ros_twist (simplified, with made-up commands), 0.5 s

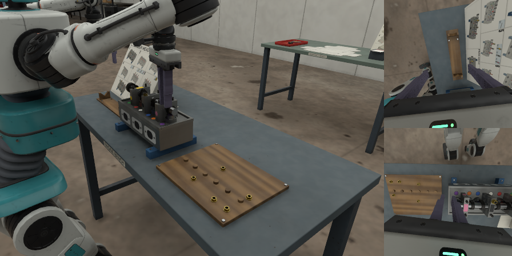R 368 -214 190, 0 0 -100, 28 96 0, 22. L 443 324 215, 0 0 -100, 99 -15 0, 128. Base. Camera -178 -865 504, 65 63 -43, 70 -71 1

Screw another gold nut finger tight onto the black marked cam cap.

right_twist: {linear: {x: -0.045, y: -0.184, z: -0.131}, angular: {x: 0.01, y: 0.01, z: 1.69}}
right_gripper: {position: 0.022}
left_twist: {linear: {x: 0.000, y: 0.000, z: 0.000}, angular: {x: 0.00, y: 0.00, z: 0.00}}
left_gripper: {position: 0.128}
cmd_vel: {linear: {x: 0.000, y: 0.000}, angular: {z: 0.000}}
